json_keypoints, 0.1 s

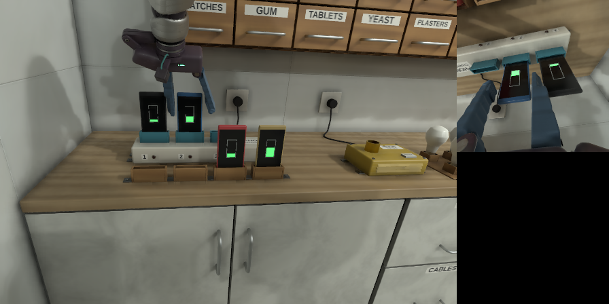R 817 -93 1026, 34 -34 -88, 71 70 0, 93. Camera 264 410 1206, 54 -75 -38, -80 -60 5
{"arm": {"points": [776.6, -52.5, 1131.6, 777.2, -132.9, 1026.3, 857.6, -54.0, 1026.6]}}

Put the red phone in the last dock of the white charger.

{"arm": {"points": [762.7, -37.5, 1146.3, 761.9, -117.9, 1040.9, 842.6, -39.2, 1040.5]}}
